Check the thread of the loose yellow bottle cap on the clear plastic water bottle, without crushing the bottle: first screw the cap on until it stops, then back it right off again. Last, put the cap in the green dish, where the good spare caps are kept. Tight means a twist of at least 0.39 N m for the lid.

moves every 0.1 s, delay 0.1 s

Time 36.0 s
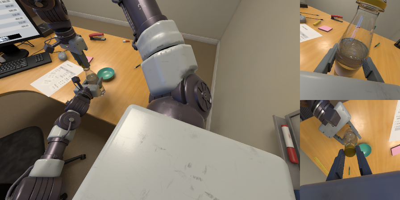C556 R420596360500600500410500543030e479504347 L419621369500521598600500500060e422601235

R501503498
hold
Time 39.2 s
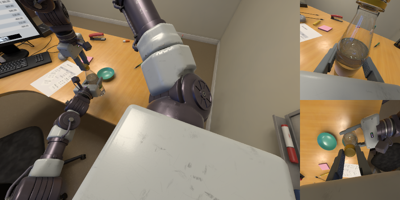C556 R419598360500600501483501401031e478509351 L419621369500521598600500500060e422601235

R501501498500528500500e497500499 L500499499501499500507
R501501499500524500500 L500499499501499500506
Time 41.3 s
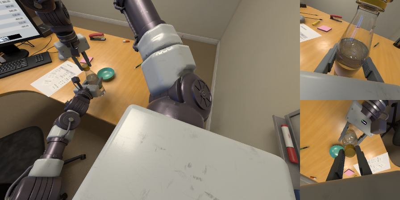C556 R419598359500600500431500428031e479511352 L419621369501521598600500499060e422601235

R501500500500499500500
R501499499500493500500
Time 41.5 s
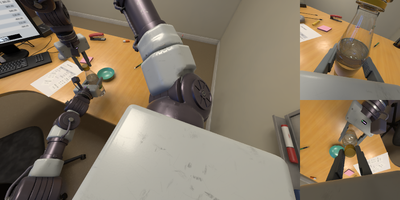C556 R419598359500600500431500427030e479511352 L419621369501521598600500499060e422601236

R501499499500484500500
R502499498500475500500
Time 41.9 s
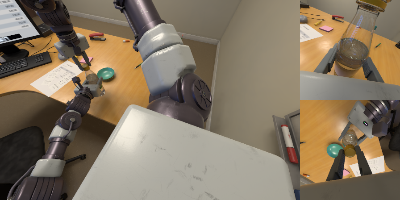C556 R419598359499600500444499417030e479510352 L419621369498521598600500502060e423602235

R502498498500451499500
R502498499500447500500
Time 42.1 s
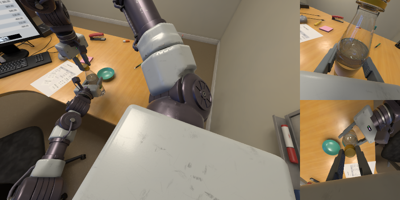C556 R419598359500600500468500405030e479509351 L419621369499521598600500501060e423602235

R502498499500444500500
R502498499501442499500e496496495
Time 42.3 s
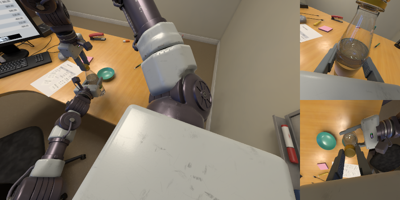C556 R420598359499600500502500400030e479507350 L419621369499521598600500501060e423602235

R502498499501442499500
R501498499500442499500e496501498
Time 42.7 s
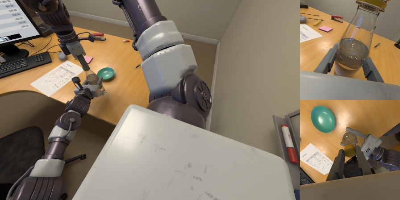C556 R420598359500600500570500429030e479505348 L419621369499521598600500501060e423602235

R501498499501443500500e496502499
R501498499501443500500e495501499
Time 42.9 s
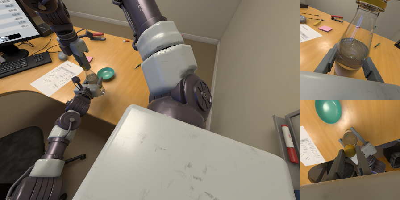C556 R420598360500600500592500461030e479505348 L419621369499521598600501501060e422602235

R501498499500442500500e496501499
R501498499500442500500e496501499
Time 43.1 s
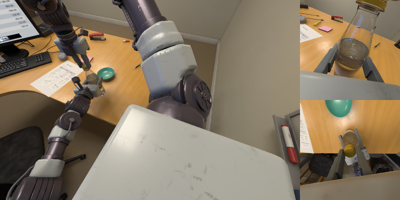C556 R419598360500600500600500497030e478505348 L419621369499521598600501501060e422602235

R501498499501442500500e496502499
R501498498501442500500e496501499
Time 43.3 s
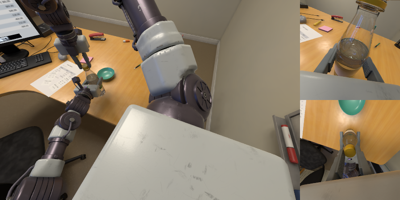C556 R419598360500600499594500535030e478505348 L419621369499521598600501501060e422602235

R501498498501442500500e496501499
R501498498500442500500e496501498
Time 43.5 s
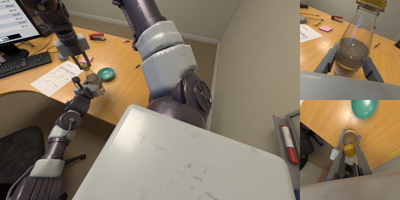C556 R419598359500600500573500568030e478505348 L419621369499521598600501501060e422602235

R501498498500442500500e496502499
R501498498500442500500e496501499
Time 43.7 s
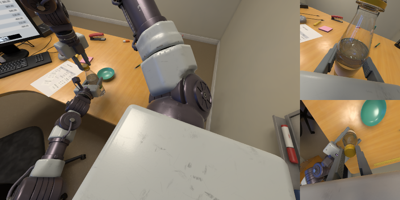C556 R419598359500600500543500590030e478505348 L419621369499521598600501501060e422602235

R501498498500442500500e497501499
R501498498500442500500e497501499
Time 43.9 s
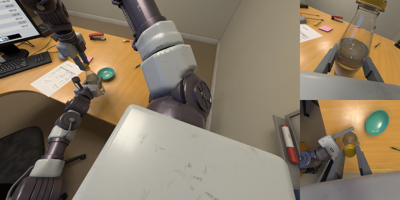C556 R419598359500600500506500600030e478505348 L419621369499521598600501501060e422602235

R501498498500442500500e497502499
R501498498500442500500e497501499
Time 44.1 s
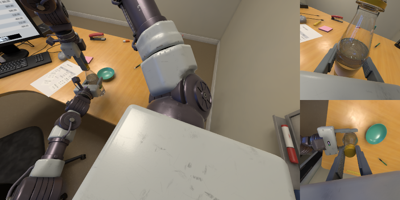C556 R419598359500600500469500595030e478505348 L419621369499521598600501501060e422602235

R502498498500442500500e497501499
R502498498500442500500
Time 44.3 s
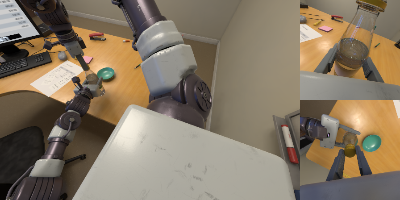C556 R419598359500600500435500576030e478505348 L419621369499521598600500501060e422602235

R502499498500446500500
R501499498500455500500e495496495
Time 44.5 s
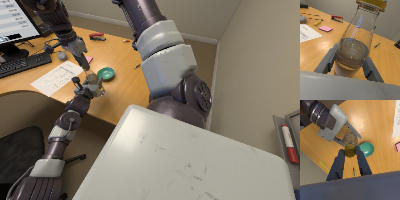C556 R419597359500600500407500538030e478503347 L419621369499521598600501501060e422602235

R501498498500465500500
R501498499500475500500
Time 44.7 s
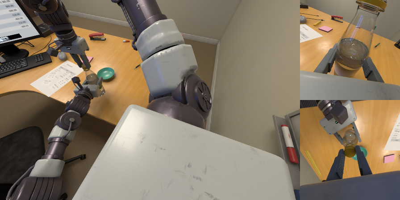C556 R419597359500600500401500516030e478502346 L419621369499520598600500501060e422602235

R502495499501484500500e497500498
R501492498e498501499
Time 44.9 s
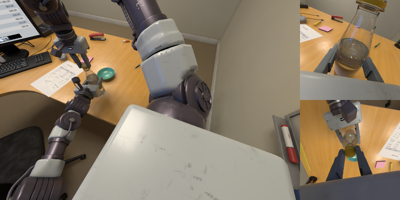C556 R419597359500600500400500497030e478502346 L419621369499521598600500501060e422602235

R501489498e498500499
R501488498e498499498
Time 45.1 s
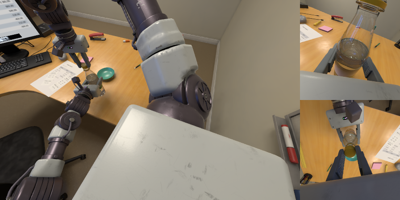C556 R420596359500600500400500491030e478502346 L419621369499521598600500501060e422602235

R500490499500500500500e497500498
R500494499
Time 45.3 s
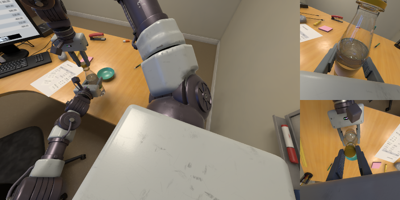C556 R420594359500600500400500491030e479501346 L419621369499521598600500501060e422602235

hold
hold
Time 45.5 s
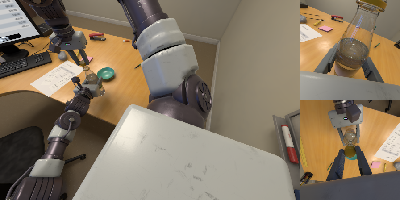C556 R419593359500600500400500491030e479501345 L419621369499521598600500501060e422602235

R502499504501505501500 L501499498500500500540
R502499510502510503500 L501499498500500500540
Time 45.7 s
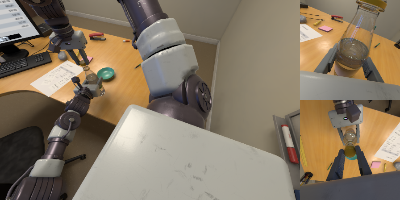C556 R420593359500600500400500491030e479501345 L419621369499521598600500501060e422602235

R502499519503518506500 L501499498500500500540
R503499526503525509500 L501498498500500500540
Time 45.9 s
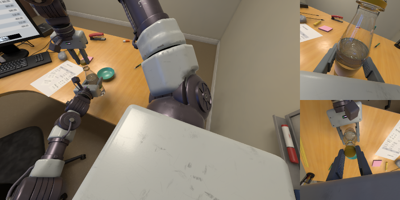C556 R420593361499600501400499497030e480501346 L419621369499521598600500501064e422602235

R503499534503531512500 L501497493
R504498538503535514500 L501495485
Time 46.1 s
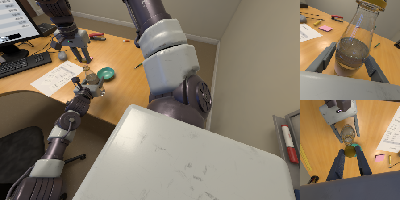C556 R420593366494600504401493512030e483502349 L419621369499521598600500501081e422602235

R503498539502536515500 L501493473
R503497539501537516500e527520520 L500490463499500500500
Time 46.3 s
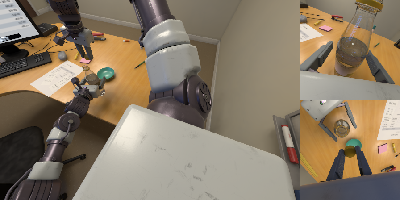C556 R420593373486599507407484534030e489504353 L419621366499521598600500501099e421603232

R503500538499536516500 L500487456496501500500
R503502537498536517500 L500484453493501500500
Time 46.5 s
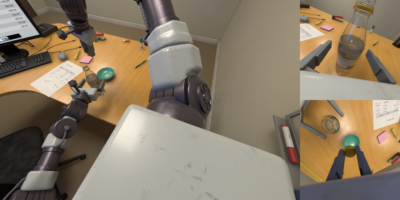C556 R421592381478597512420475555030e495508356 L419619360499522598600500501104e417605226

R503508533496535517500 L501479454487501500500
R503514529494535518500 L501477456482500500500
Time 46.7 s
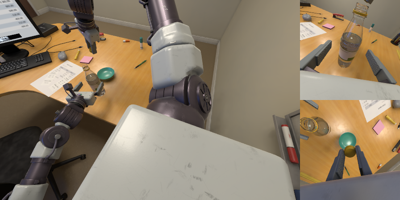C556 R421593389472594517439469573030e500512360 L419617351500526597600500501104e413605219

R502524523492535518500 L501475460481500500500
R501533518491534517500 L500479464481500500500
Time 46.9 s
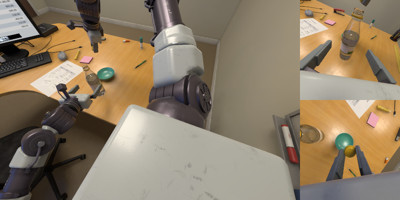C556 R422597396464591521468466588030e507519364 L420611341499539592600500501104e404596214

R500543509490532516500 L499483472485500500500
R499552502489531514500 L498488480489500500500
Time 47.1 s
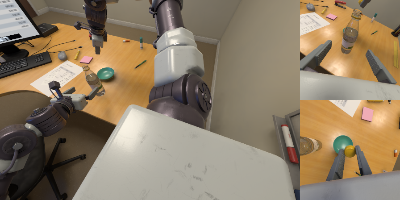C556 R422601399460589524486469594030e508522365 L420608336500547588600500501104e402592214

R499557496489529514500e497526507 L499494489494500500500
R498556494489527513500e489518504 Le500494505
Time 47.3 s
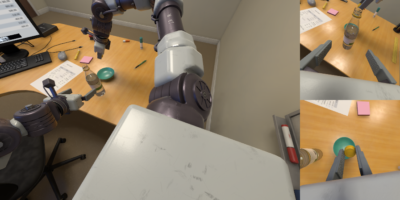C556 R422611400457586526509476597030e509529367 L419606332499553585600500501104e399586215

R499551493489524512500e485514502
R499545494490520510500e482514501
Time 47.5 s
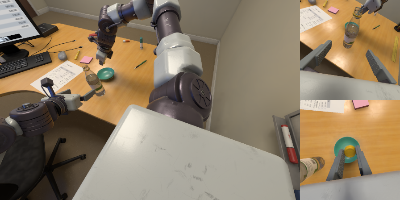C556 R421623399455585528529484594030e508533368 L419606331499555583600500501104e399584215

R499533495492515508500e484510500
R500523495495510506500e484506499
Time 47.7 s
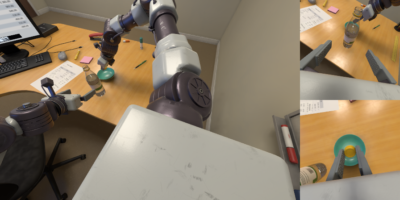C556 R421632399453584529543493590030e505535368 L419606331499555583600500501104e399585216

R500511496e489500498
Re493501499
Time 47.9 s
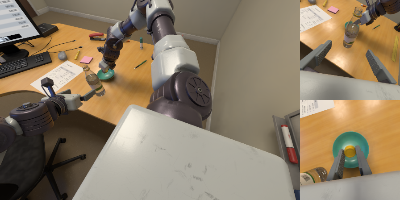C556 R421637398452583529550499586030e503536368 L419606331499555583600500501104e399585216

R500499498500500500500
hold
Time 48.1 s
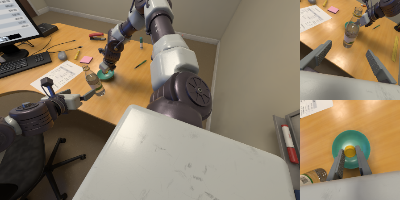C556 R421638398451582529552500586030e502536368 L419605331499555583600500501104e399584216

R501499499
R501502499
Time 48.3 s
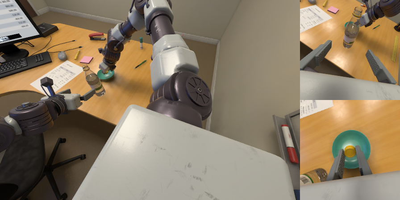C556 R421638398452582529552500586030e502536368 L419605331499555583600500501104e399584216

R500509499e486501498
R500515499e482504498
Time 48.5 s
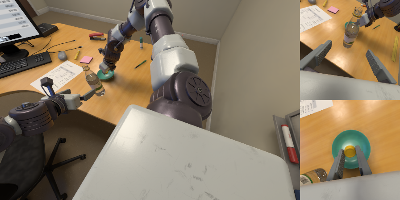C556 R421639398452582529552500586030e502536368 L419605331499555583600500501104e399584216

R500517500e479504497
R500513500e482501496
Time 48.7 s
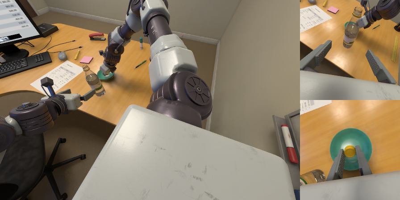C556 R421643398452583529552500586030e498536368 L419606331499555583600500501104e399585216

R501506499
hold
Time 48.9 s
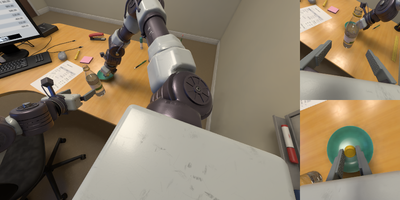C556 R420645398452583529552500586030e495537367 L419606331499555583600500501104e399584216

hold
hold
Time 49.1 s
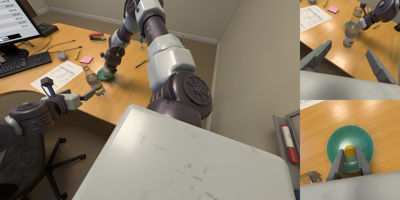C556 R421645398452582529552500586030e495536367 L419606331499555583600500501104e399584216

R500499499500500500516
hold
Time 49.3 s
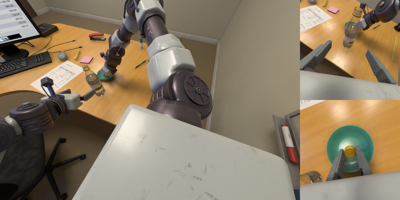C556 R421645398452582529552500586030e494536367 L419605331499555583600500501104e399584216

hold
hold
